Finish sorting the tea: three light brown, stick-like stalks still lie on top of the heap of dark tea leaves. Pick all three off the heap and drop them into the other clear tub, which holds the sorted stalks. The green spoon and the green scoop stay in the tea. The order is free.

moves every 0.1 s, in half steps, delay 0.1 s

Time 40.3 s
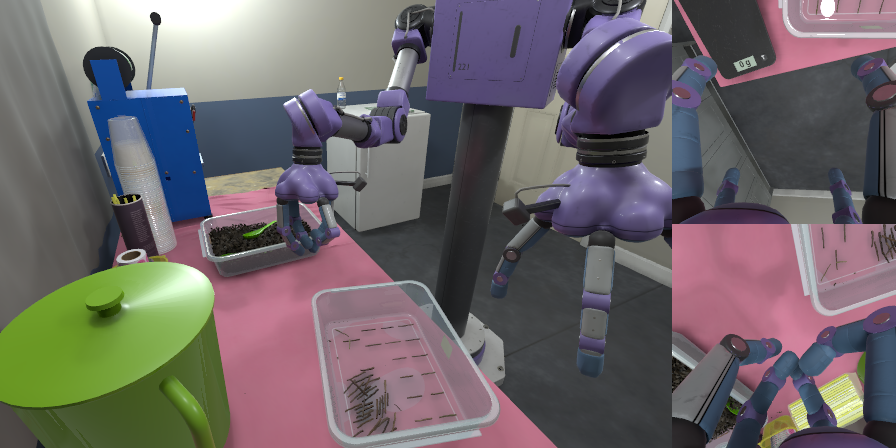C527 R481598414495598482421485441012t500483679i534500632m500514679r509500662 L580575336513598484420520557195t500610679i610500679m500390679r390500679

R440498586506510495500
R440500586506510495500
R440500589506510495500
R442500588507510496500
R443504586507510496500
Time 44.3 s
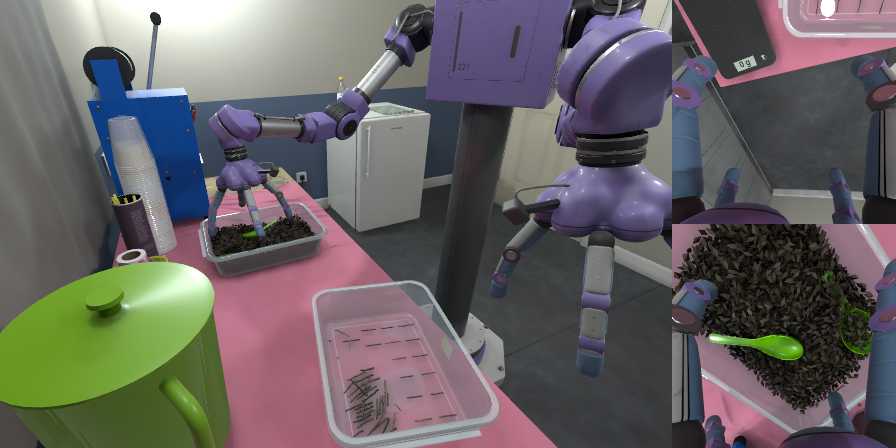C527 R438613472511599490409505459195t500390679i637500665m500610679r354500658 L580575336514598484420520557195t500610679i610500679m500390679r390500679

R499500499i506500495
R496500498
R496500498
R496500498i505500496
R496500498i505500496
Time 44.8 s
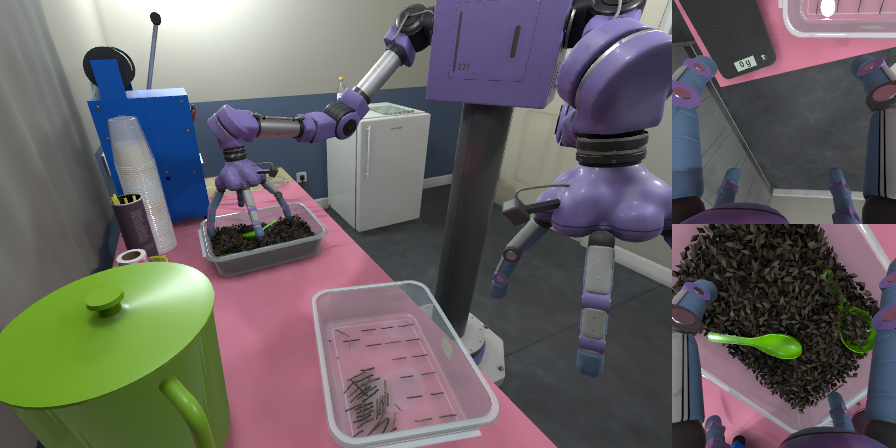C527 R437613472511599490409505459195t500390679i639500663m500610679r354500658 L580575336514598484420520557195t500610679i610500679m500390679r390500679

R497500497i505500496
R497500497i504500496
Ri503500497
R497500500
hold
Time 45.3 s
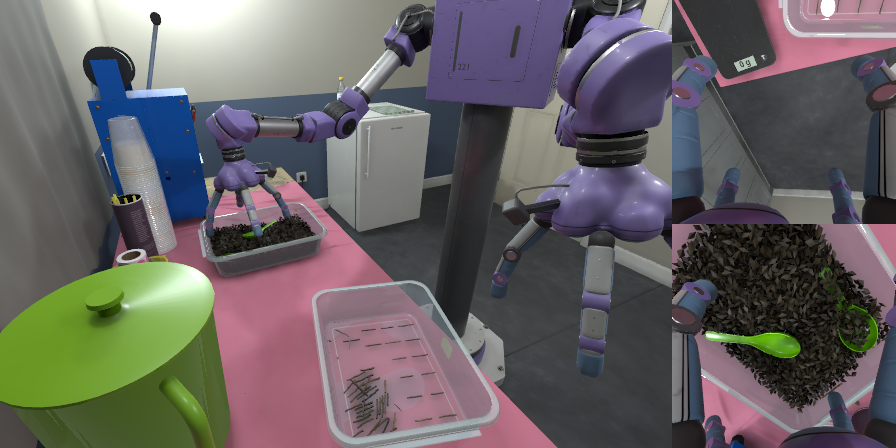C527 R437613472511599490409505459195t500390679i645500658m500609679r354500658 L580575336514598484420520557195t500610679i610500679m500390679r390500679

hold
hold
hold
R508494485502500496500
R516490470502500493500m500501500
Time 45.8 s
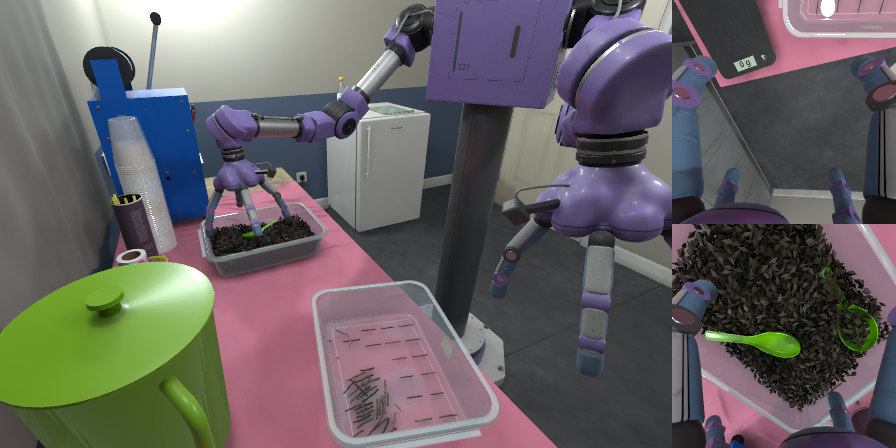C527 R437613472511599490409506459195t500390679i646500658m500609679r354500658 L580575336514598484420520557195t500610679i610500679m500390679r390500679

R519492461503500492500
R515498465505500493500 L500500500
R510508475503500495500
R506516486
R503520497
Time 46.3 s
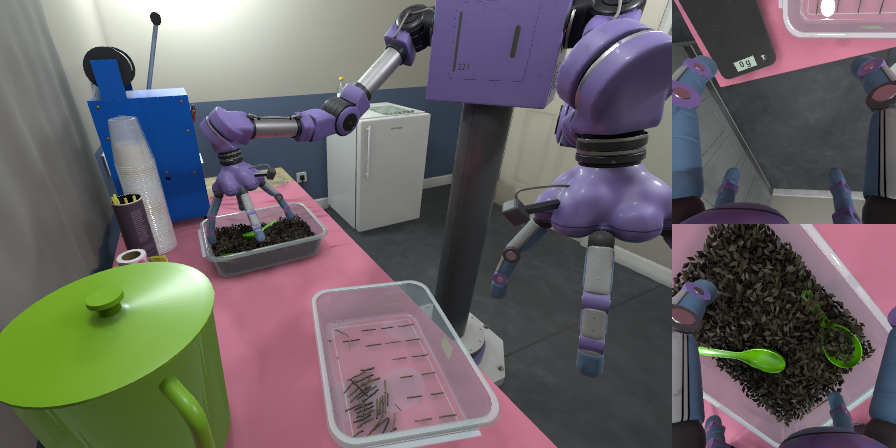C527 R440613464517598492409512459195t500390679i646500658m500610679r354500658 L580575336514598484420520557195t500610679i610500679m500390679r390500679

R503518503
R500512508
R497504511
R494500511
R494500514
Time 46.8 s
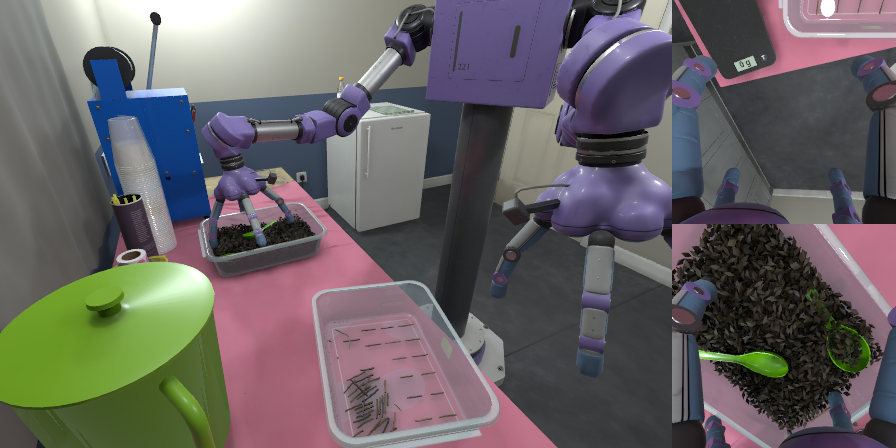C527 R440616465517598492409512459195t500390679i646500658m500610679r354500658 L580575336514598484420520557195t500610679i610500679m500390679r390500679

R494500514
R494500514
R494502514
R494502514
R495500512
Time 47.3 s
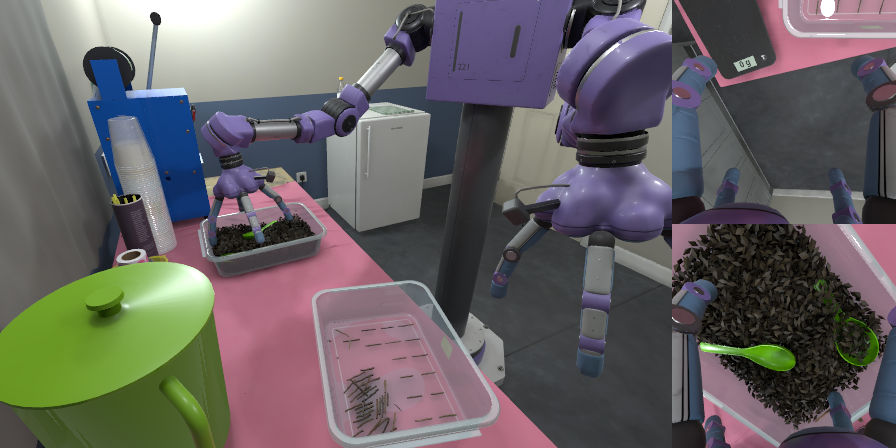C527 R439616468517598492409512459195t500390679i646500658m500610679r354500658 L580575336514598484420520557195t500610679i610500679m500390679r390500679

R495500510
R498500507
hold
hold
hold
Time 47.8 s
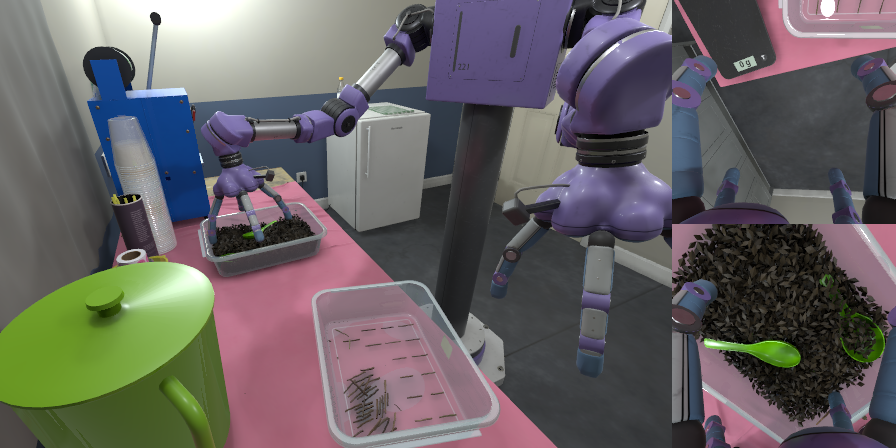C527 R438616470517598492409512459195t500390679i646500658m500610679r354500658 L580575336514598484420520557195t500610679i610500679m500390679r390500679

hold
R498500504
R495500510500500503500
R494502514498500504500
R495502512498500504500
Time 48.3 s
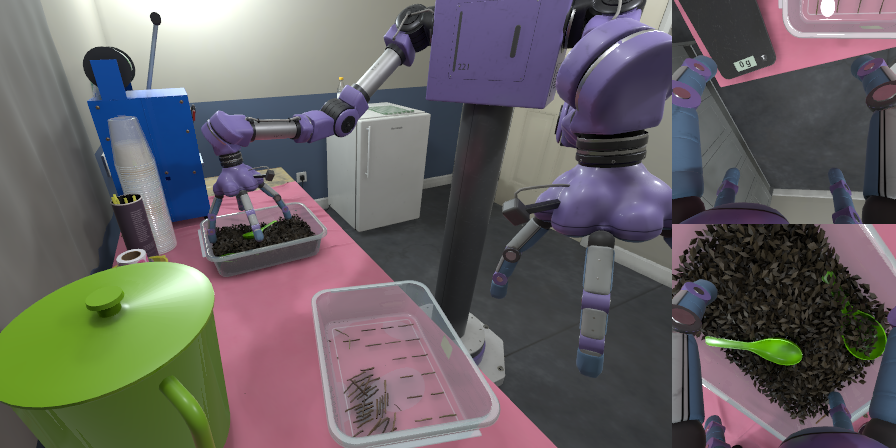C527 R437616472516598492409511459195t500390679i646500658m500610679r354500658 L580575336514598484420520557195t500610679i610500679m500390679r390500679

R495502512
R495502512498500504500
R495504512
R497504511
R497502505499500501500
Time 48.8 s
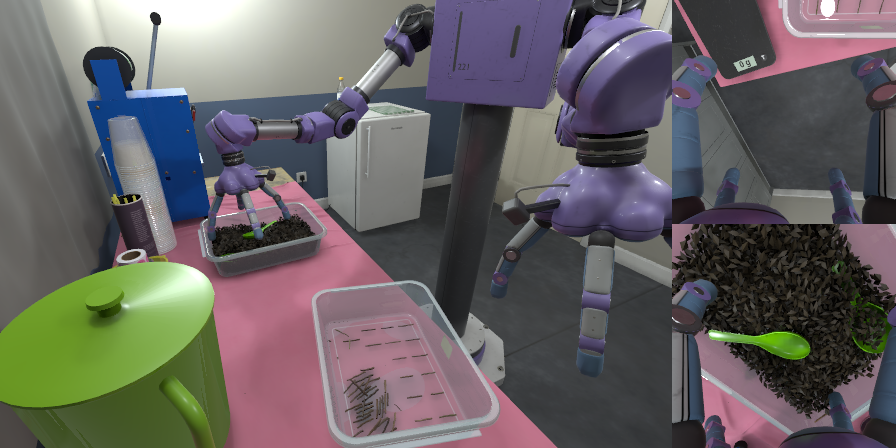C527 R436617475513599491409508459195t500390679i646500658m500610679r354500658 L580575336514598484420520557195t500610679i610500679m500390679r390500679

R498500504
hold
R500500500
hold
hold
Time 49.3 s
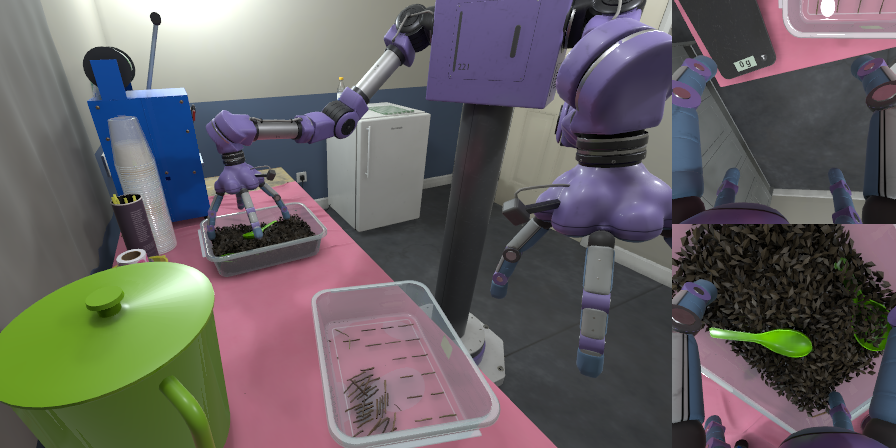C527 R436617475512599490409507459195t500390679i646500658m500610679r354500658 L580575336514598484420520557195t500610679i610500679m500390679r390500679

R499500501
R497496505
R495496510
R495496510
R495498510
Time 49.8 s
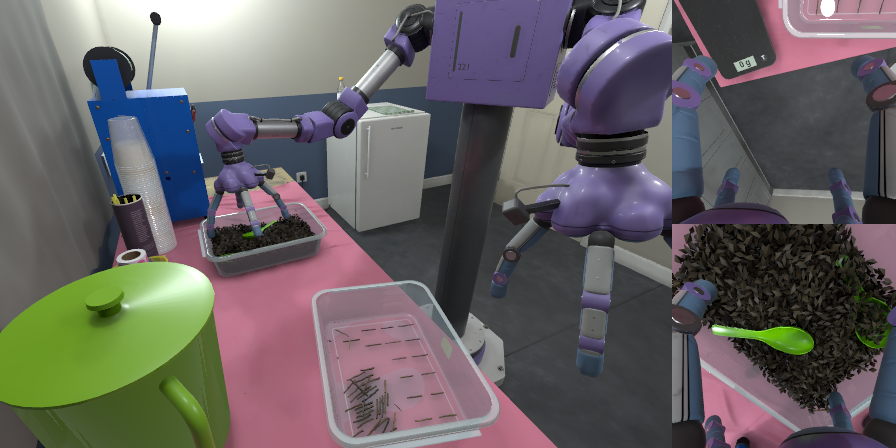C527 R435616477512599490409507459195t500390679i646500658m500610679r354500658 L580575336514598484420520557195t500610679i610500679m500390679r390500679

R494498511
R494500511
R495500510
R497500505
hold
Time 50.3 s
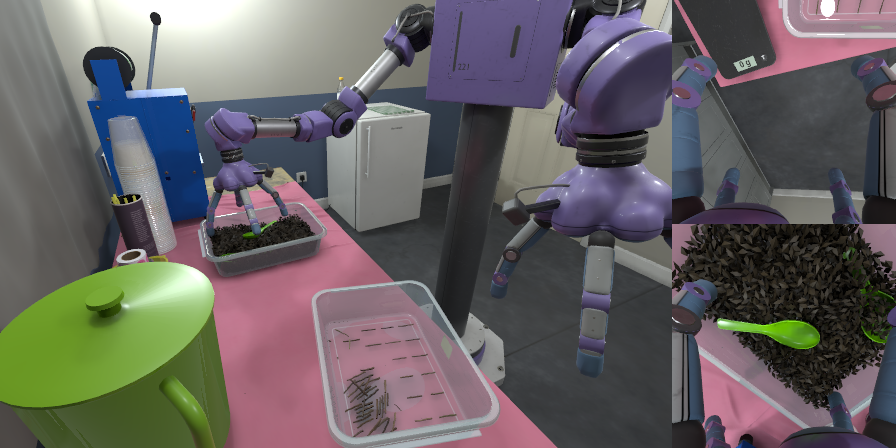C527 R434616479512599490409507459195t500390679i646500658m500610679r354500658 L580575336514598484420520557195t500610679i610500679m500390679r390500679

hold
hold
R501500499
R503500495
R505500493
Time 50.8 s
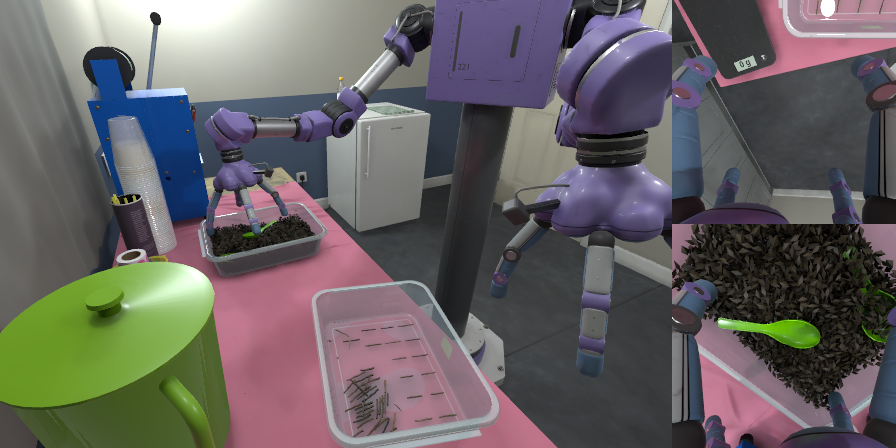C527 R434616479512599490409507459195t500390679i646500658m500610679r354500658 L580575336514598484420520557195t500610679i610500679m500390679r390500679

R503498492
R503498492
R503498489
R505498488
R505496490
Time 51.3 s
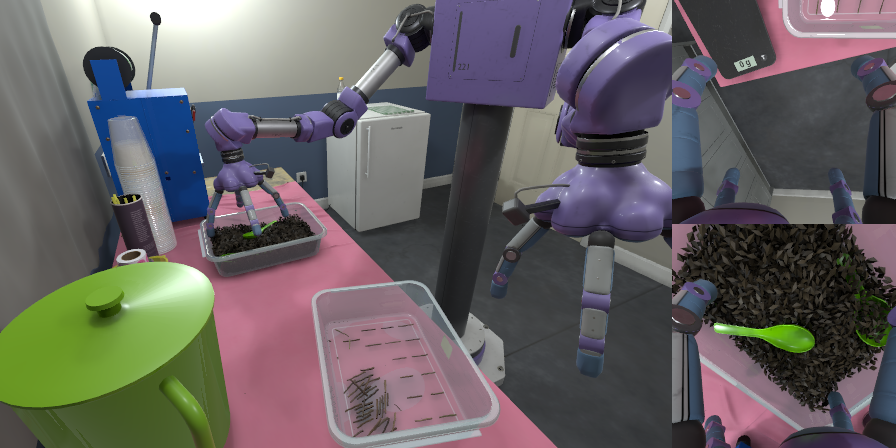C527 R435616477512599490409507459195t500390679i646500658m500610679r354500658 L580575336514598484420520557195t500610679i610500679m500390679r390500679

R503498495
hold
hold
hold
R500500500501500501500
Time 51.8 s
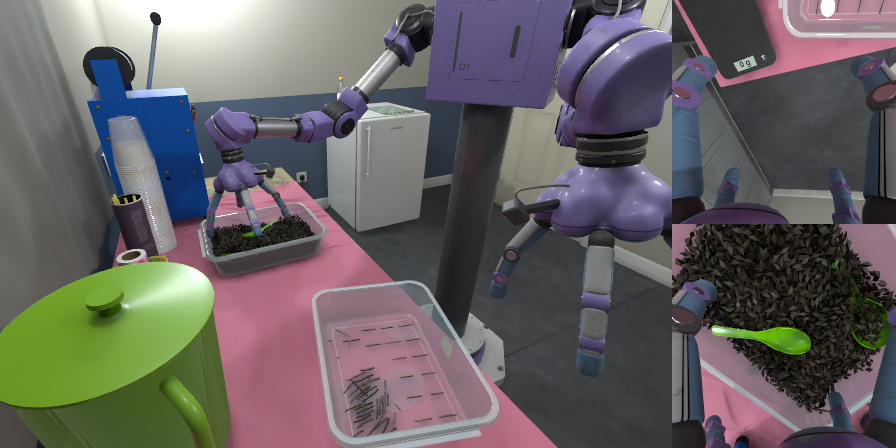C527 R435615476512599490409507459195t500390679i646500658m500610679r354500658 L580575336514598484420520557195t500610679i610500679m500390679r390500679

R499500501507500505500
R496500501515498508500
R496500504518498511500
R495500507518498511500
R495500510512500508500
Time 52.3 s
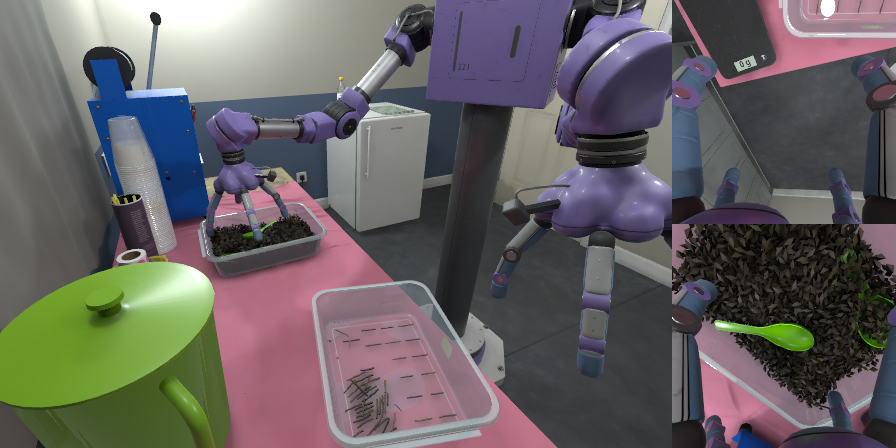C527 R435615476506600500409506459195t500390679i646500658m500609679r354500658 L580575336514598484420520557195t500610679i610500679m500390679r390500679

R495498510
R494496511
R494494511
R494494511
R492496512m499502499
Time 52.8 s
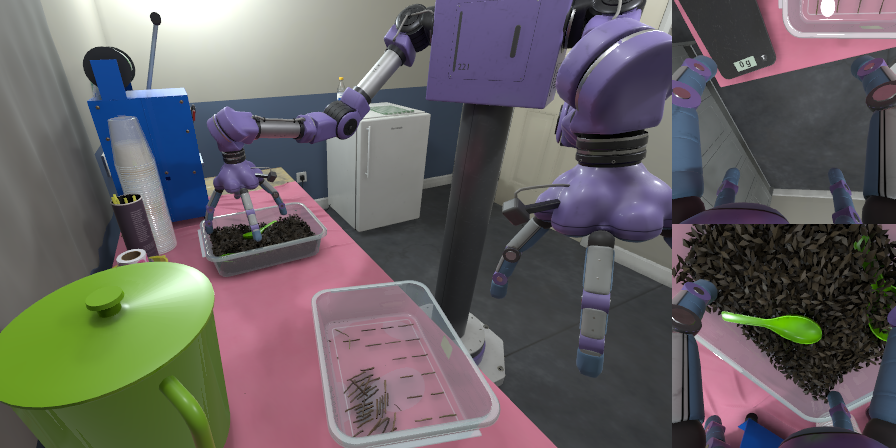C527 R433614479504600504409505459195t500390679i646500658m500609679r354500658 L580575336514598484420520557195t500610679i610500679m500390679r390500679

R494498514
R494500514
R495500512
R495500510
R495500510
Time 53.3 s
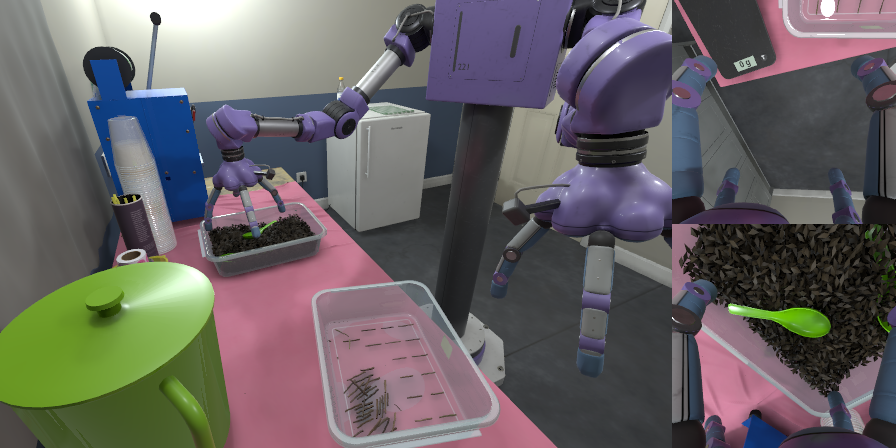C527 R432614482504600504409505459195t500390679i646500658m501609679r354500658 L580575336514598484420520557195t500610679i610500679m500390679r390500679

R497502511m499503499
hold
R501500504m498504498
R510496496
R519490491m498503498
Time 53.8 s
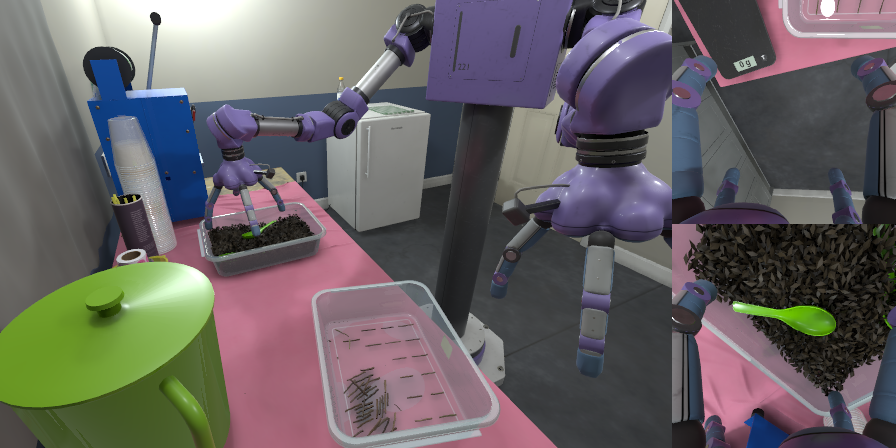C527 R431614484504600504409505459195t500390679i646500658m501610679r354500658 L580575336514598484420520557195t500610679i610500679m500390679r390500679

R525476486m499501500
R523460487m500499501
R519452488m501498501
R513456491m501498501
R507472493
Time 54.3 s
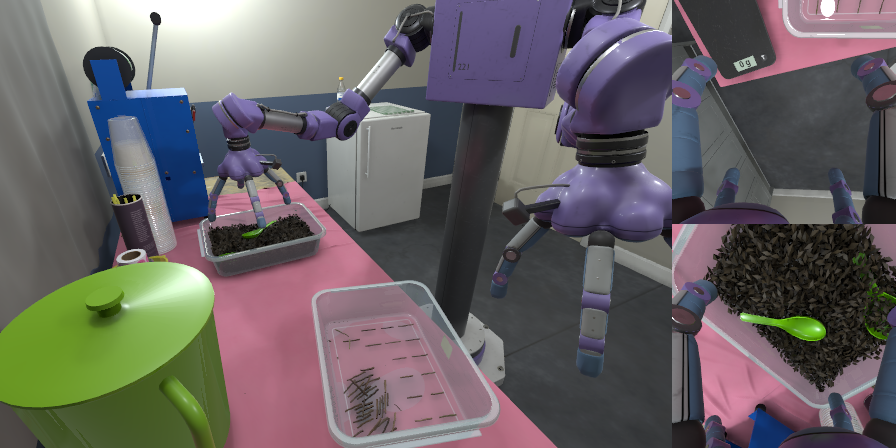C527 R437605481503600503409504459195t500390679i646500658m500611678r354500658 L580575336514598484420520557195t500610679i610500679m500390679r390500679

hold
hold
hold
hold
hold
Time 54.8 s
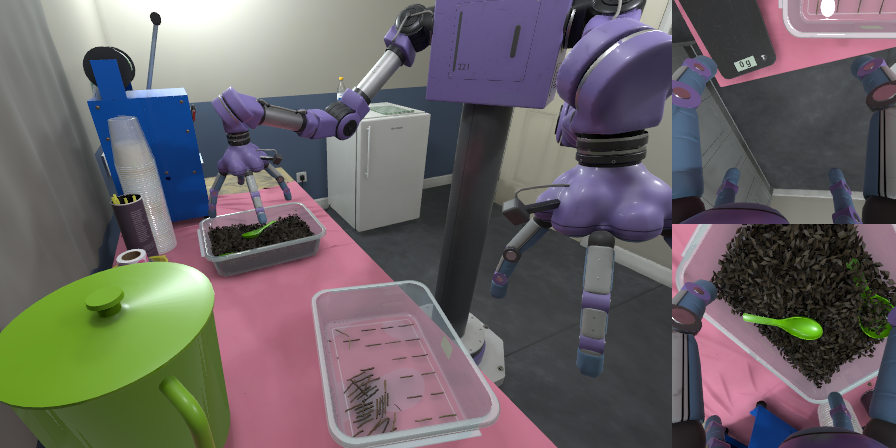C527 R438603481504600504409505459195t500390679i646500658m500610679r354500658 L580575336514598484420520557195t500610679i610500679m500390679r390500679

hold
hold
hold
hold
hold
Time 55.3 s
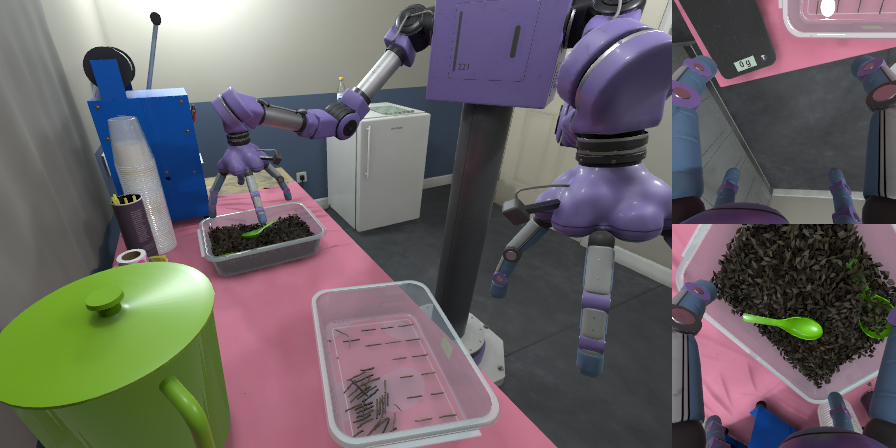C527 R438603481504600504409505459195t500390679i646500658m500610679r354500658 L580575336514598484420520557195t500610679i610500679m500390679r390500679

hold
R500500500500488500500
R500500500499474499500
R500500500499458499500
R500500500497444500500
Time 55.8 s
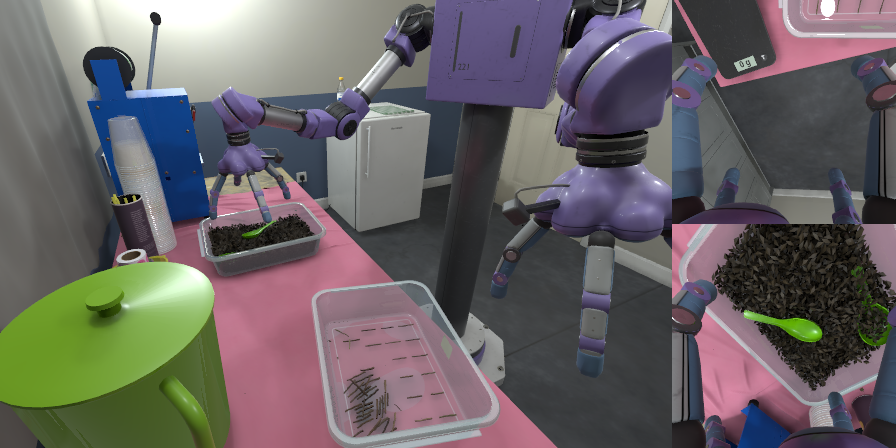C527 R438603481504600504415505448195t500390679i646500658m500610679r354500658 L580575336514598484420520557195t500610679i610500679m500390679r390500679

R500500500496434498500
R500500500496428498500
R499500501496426498500
R500500500497426500500
R500500500499424499500
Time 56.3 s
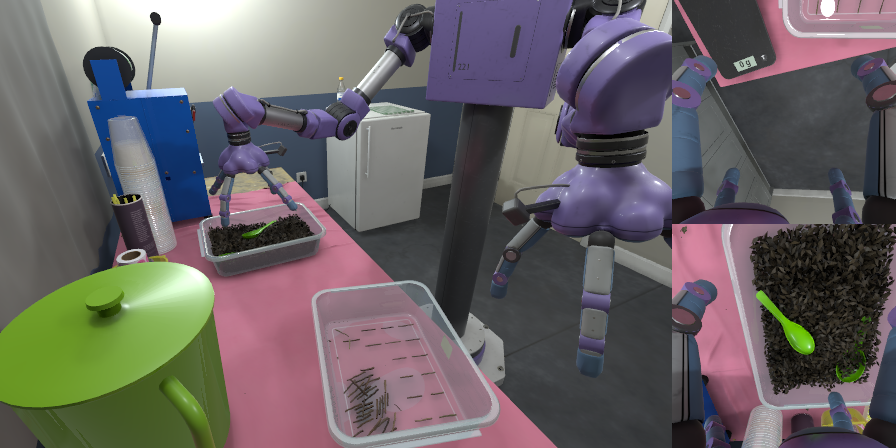C527 R438603481503600502461503408195t500390679i646500658m500610679r354500658 L580575336514598484420520557195t500610679i610500679m500390679r390500679

R500500500499424499500
R497500500497426500500
R496500498497426500500
R492502497497424500500
R486502494497424500500
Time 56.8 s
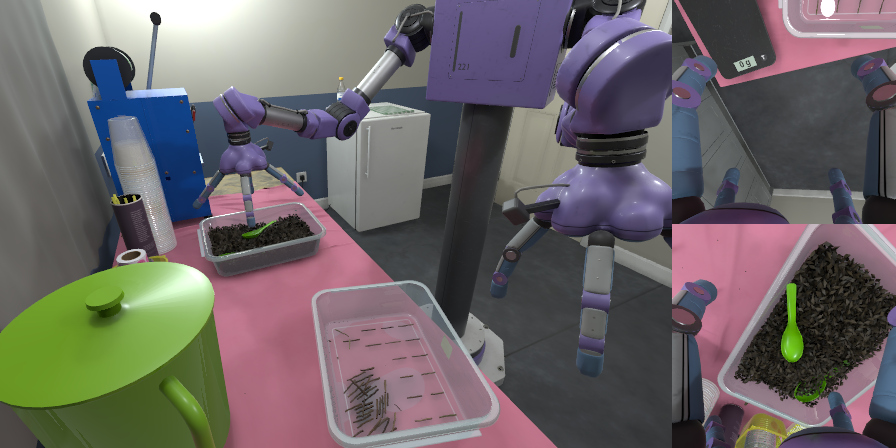C527 R437603480502600502529502404195t500390679i646500658m500610679r354500658 L580575336514598484420520557195t500610679i610500679m500390679r390500679

R479502492497426500500
R475502487497426500500
R471504486497424500500
R467504484499424501500
R464504484499426501500
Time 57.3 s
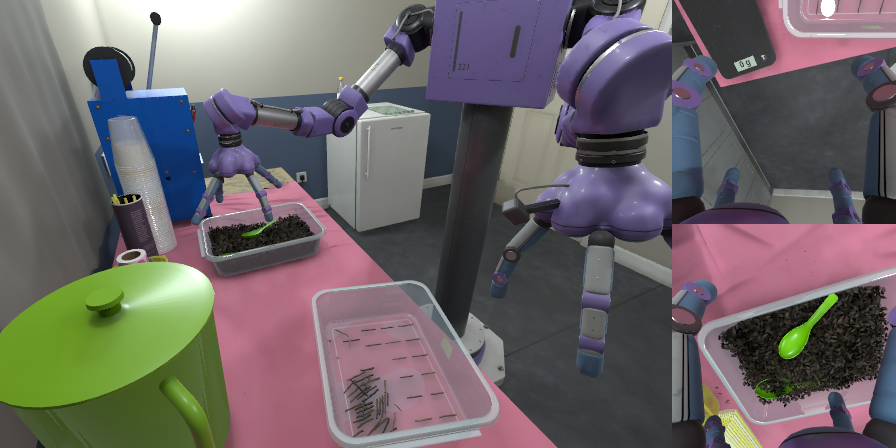C527 R431604478502600501583499445195t500390679i646500658m500610679r354500658 L580575336514598484420520557195t500610679i610500679m500390679r390500679

R464504484497426503500
R463504482497424503500
R463504482497426503500
R467504484499430501500
R472502487499438501500
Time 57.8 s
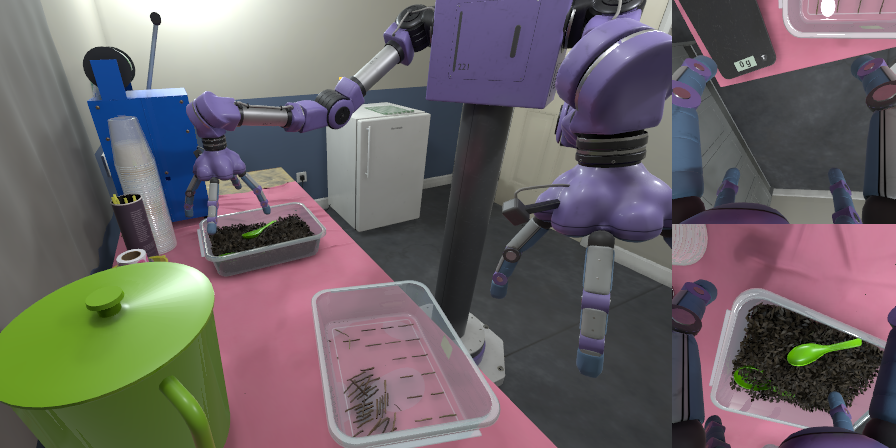C527 R421605473501600501600499509195t500390679i646500658m500610679r354500658 L580575336514598484420520557195t500610679i610500679m500390679r390500679

R478502490498452504500
R485502492498466504500
R492502497499482501500
hold
hold
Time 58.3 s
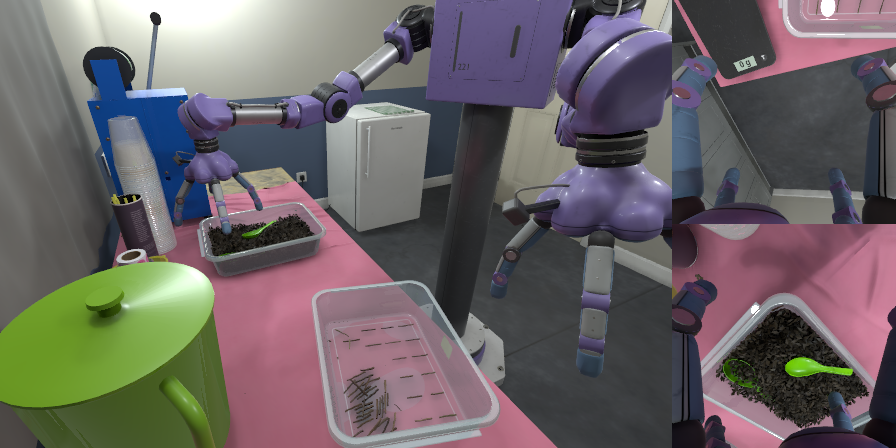C527 R417606471501600500591500541195t500390679i646500658m500610679r354500658 L580575336514598484420520557195t500610679i610500679m500390679r390500679

hold
hold
hold
hold
hold
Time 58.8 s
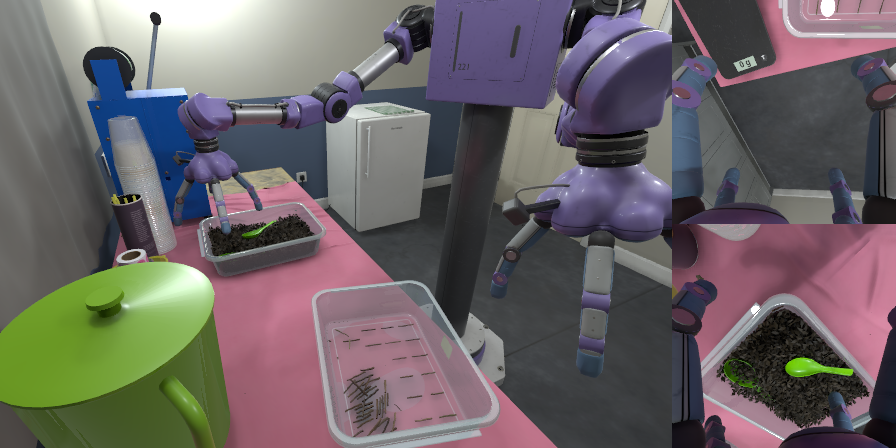C527 R417606471500600500591500541195t500390679i646500658m500610679r354500658 L580575336514598484420520557195t500610679i610500679m500390679r390500679

hold
hold
hold
hold
hold
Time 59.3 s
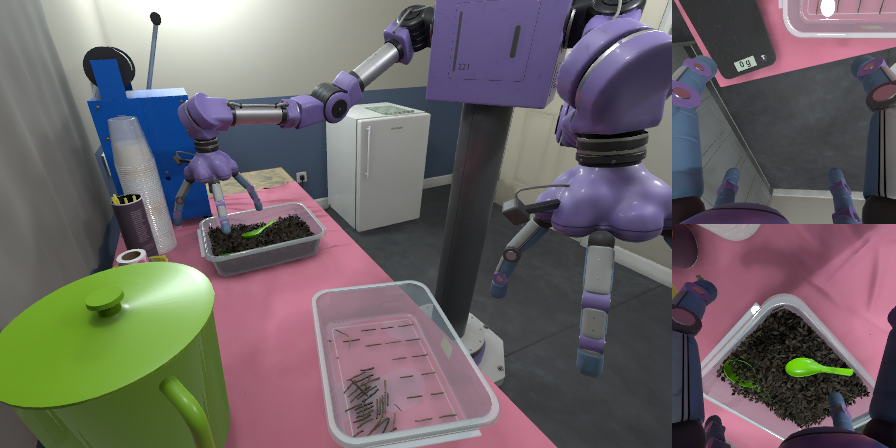C527 R417606471500600500591500541195t500390679i646500658m500610679r354500658 L580575336514598484420520557195t500610679i610500679m500390679r390500679

hold
hold
Rt500499498i502500497m500499499r496500496
Rt500506502i492500507m500485505r503500503
Rt500507502i488500510r512500510
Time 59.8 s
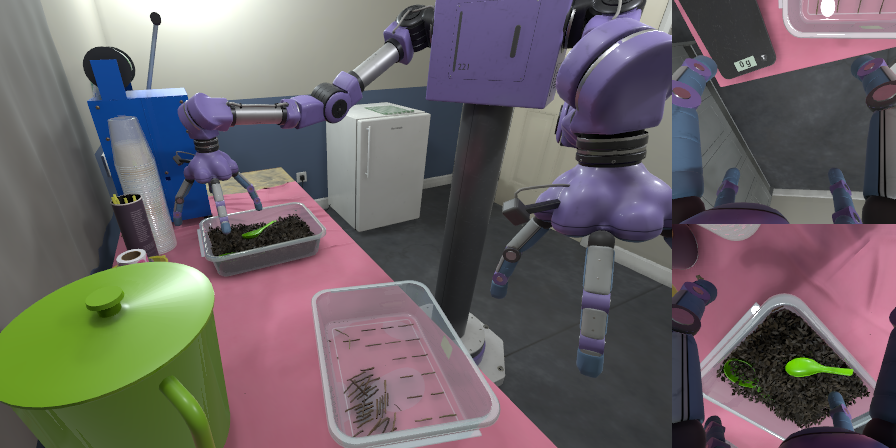C527 R417606471500600500591500541195t500390678i646500657m500609679r353500657 L580575336514598484420520557195t500610679i610500679m500390679r390500679

Rt500509503i488500510m500485504
Ri487500509m500485503r512500510
Rt500504501i487500509m500485503r513500509
Rt500504500i487500508m500487502r513500508
Rt500504500i486500508m500488502r514500508
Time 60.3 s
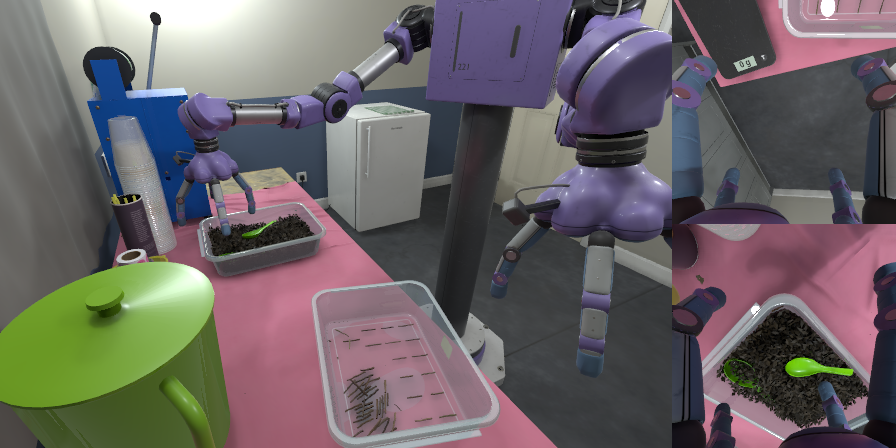C527 R417606471500600500591500541165t500400681i628500671m500585685r372500671 L580575336514598484420520557195t500610679i610500679m500390679r390500679

Rt500505500m500488501r514500507
Rt500506500i492500504m500489501r514500507
Rt500506500i494500502m500489501r514500506
Rt500506500m500490501r515500506
Rt500505500i496500501m500491501r515500505
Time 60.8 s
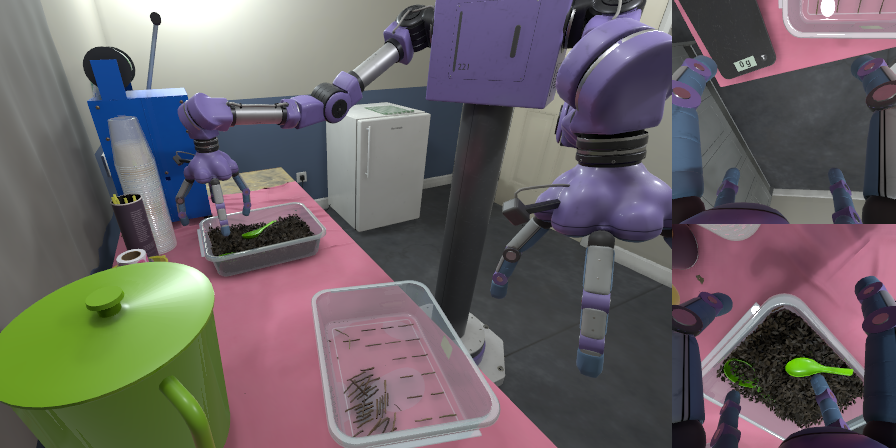C527 R417606471500600500591500541140t500409681i613500679m500569687r393500682 L580575336514598484420520557195t500610679i610500679m500390679r390500679

Rt500505500i495500501m500491501r515500504
Rt500505499i494500502m500490500r515500504
Rt500505499i494500502m500490500r515500503
Rt500505499i494500501m500489500r515500503
Rt500506499m500490500r515500502
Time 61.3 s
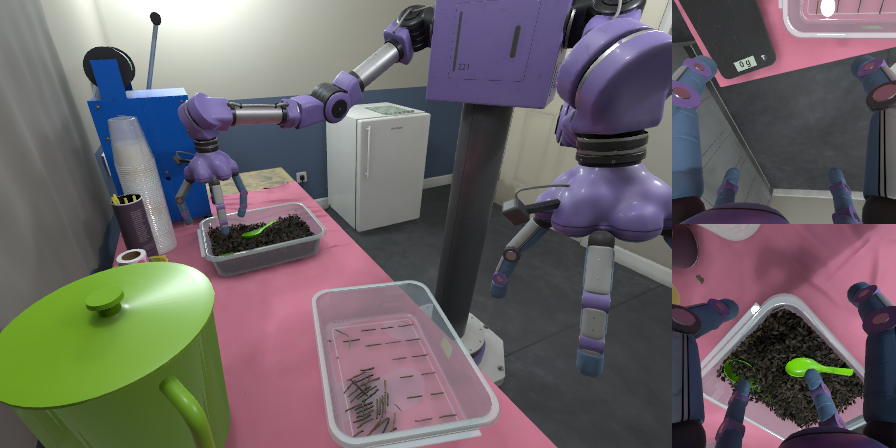C527 R417606471500600500591500541118t500417681i606500681m500555688r415500688 L580575336514598484420520557195t500610679i610500679m500390679r390500679

Rt500506498i496500500m500490499r515500501
Rt500505499i495500501m500489499r516500501
Ri495500501m500489498r515500500
Ri495500501m500490499r515500500
Rt500501500i496500500m500489498r515500499
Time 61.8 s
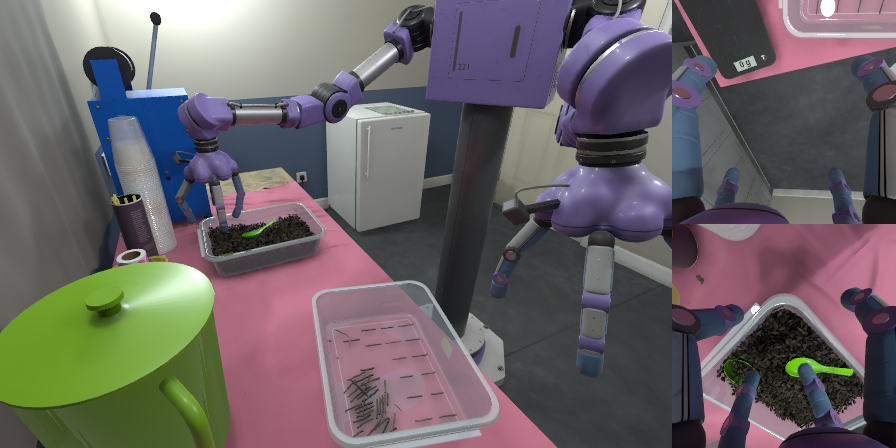C527 R417606471500600500591500541096t500424679i598500682m500540686r437500690 L580575336514598484420520557195t500610679i610500679m500390679r390500679

Ri496500500m500490498r515500498
Ri496500500m500489498r515500498
Ri496500500m500490497r515500497
Ri496500500m500490497r515500497
Ri496500500m500489497r514500497
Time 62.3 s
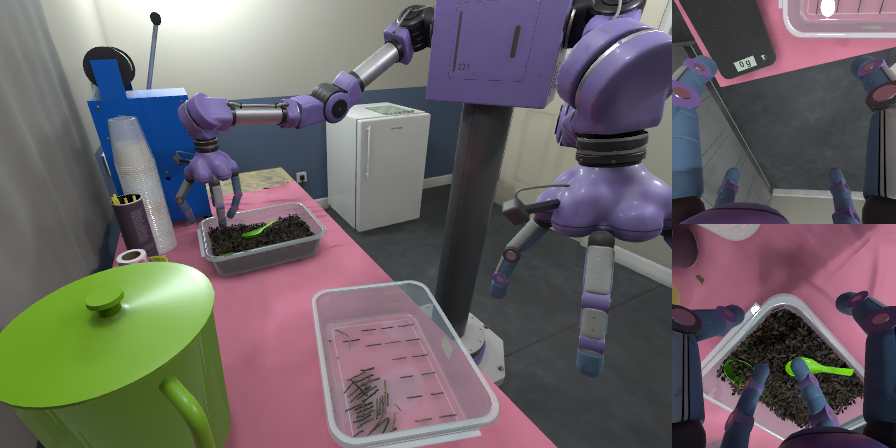C527 R417606471500600500591500541080t500425679i592500682m500525683r459500687 L580575336514598484420520557195t500610679i610500679m500390679r390500679

Ri496500500m500490497r512500497
Ri496500499m500490497r512500497
Ri496500499m500490496r511500496
Ri496500499m500493497r511500497
Ri495500499r510500496
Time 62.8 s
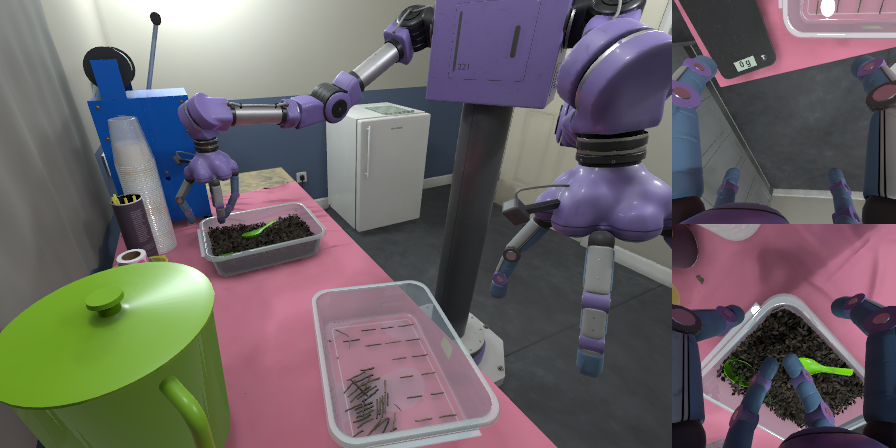C527 R417606471500600500591500541065t500425679i586500681m500510679r478500683 L580575336514598484420520557195t500610679i610500679m500390679r390500679

Ri495500499r510500497
Ri495500499r510500496
Ri495500499r508500497
Ri495500499
Ri496500499
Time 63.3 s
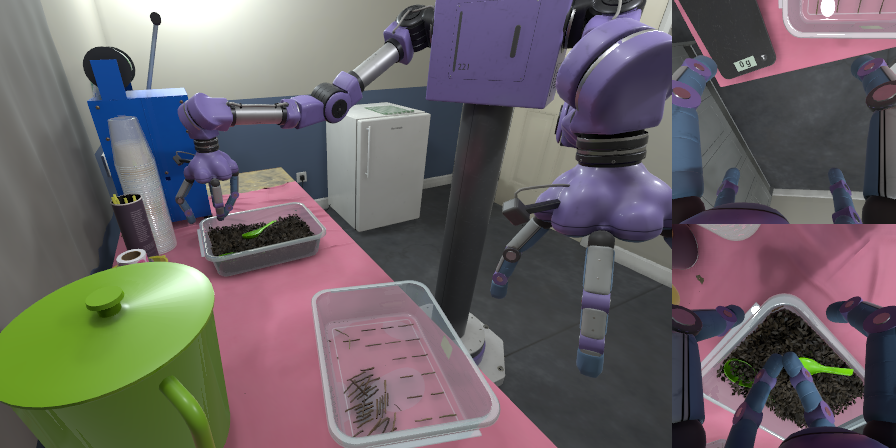C527 R417606471500600500591500541063t500425679i578500680m502508678r488499679 L580575336514598484420520557195t500610679i610500679m500390679r390500679

hold
hold
Rr504501498
hold
hold
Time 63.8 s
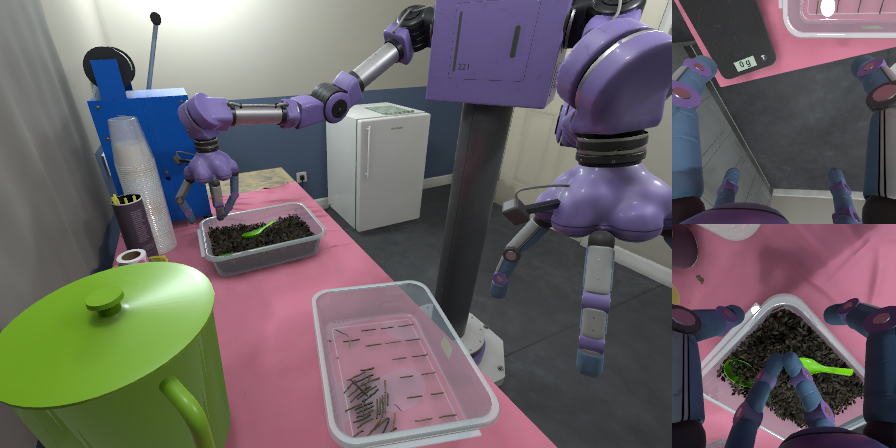C527 R417606471500600500591500541063t500425679i575500679m502508678r488499679 L580575336514598484420520557195t500610679i610500679m500390679r390500679

hold
hold
hold
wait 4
Rm498506501r506501496
Rr513501492
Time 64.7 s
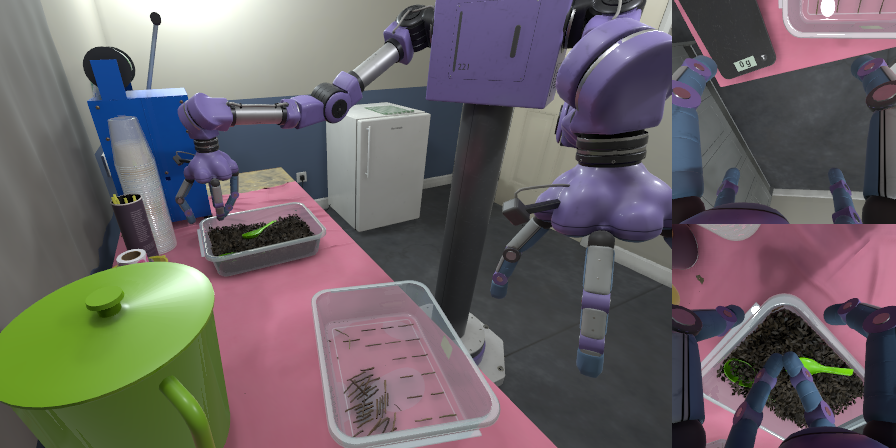C527 R417606471500600500591500541063t500425679i575500679m502508678r488499679 L580575336514598484420520557195t500610679i610500679m500390679r390500679

Rm498506501
Rm498505500r513501492
Rr512501491
Rr512501491
Rr511500491
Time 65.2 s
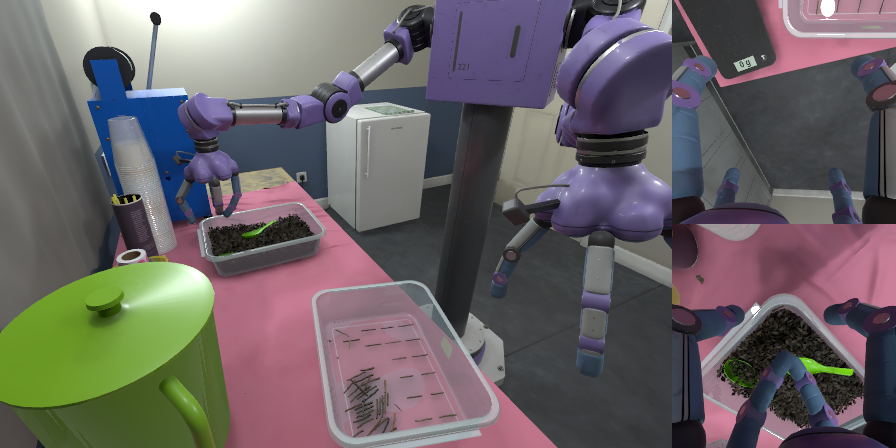C527 R417606471500600500591500541072t500425679i575500679m500517679r506500668 L580575336514598484420520557195t500610679i610500679m500390679r390500679

Rr511500490
Rr510500490
Rr508500492
Rr505500493
Rr503500495
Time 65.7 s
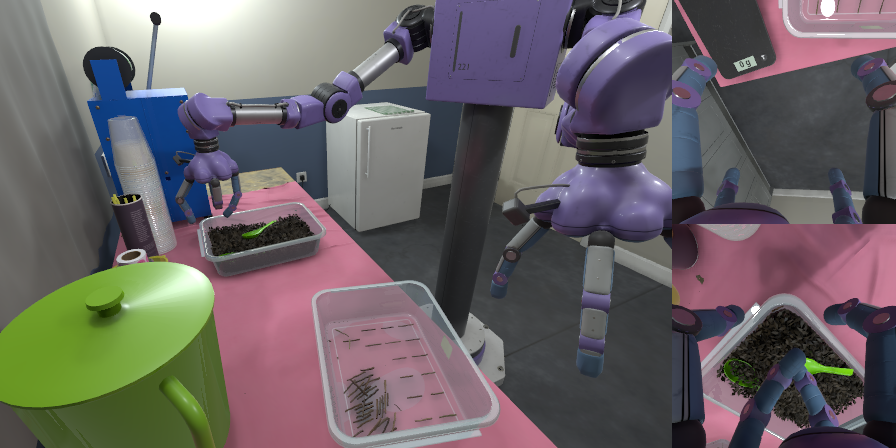C527 R417606471500600500591500541072t500425679i575500679m500517679r520500655 L580575336514598484420520557195t500610679i610500679m500390679r390500679

Rr502500495
R500500500501498501500r502500495
R497500497504496507500r502500495
R493500495505494512500r502500495
R489500494507490520500r502500495
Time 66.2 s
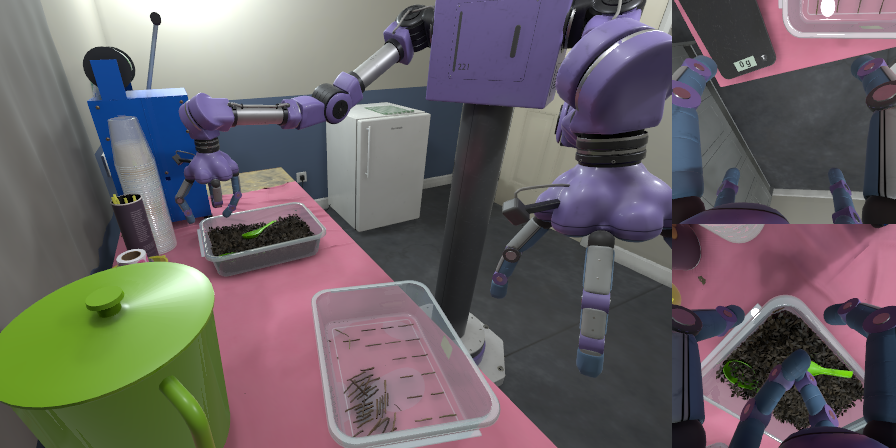C527 R416606471497600501591502542072t500425679i575500679m500517679r524500647 L580575336514598484420520557195t500610679i610500679m500390679r390500679

R486504491510488526500r502500495
R486508488511486528500r501500495
R485510489511486528500r501500496
R486514491510486529500r501500496
R485516489511486530500r501500495
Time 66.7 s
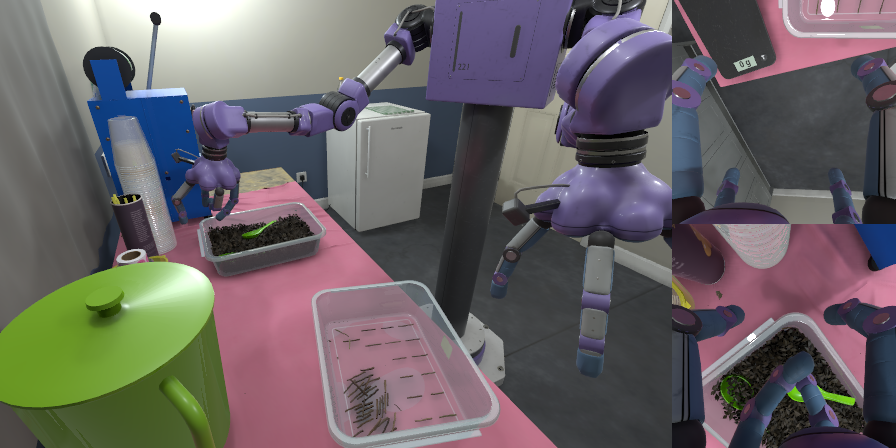C527 R412607469475596508583517553072t500425679i575500679m500517679r526500639 L580575336514598484420520557195t500610679i610500679m500390679r390500679

R486522491511486530500
R486524491510488529500r501500496
R489522494509490522500r500500496
R492516494506492516500r500500496
Rr500500496
